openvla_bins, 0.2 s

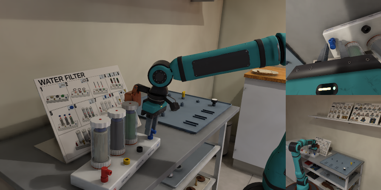R 29 132 930, -15 92 35, -51 23 -83, 31. Camera 461, 4 -96 -28

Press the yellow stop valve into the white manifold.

129 118 127 128 128 128 73
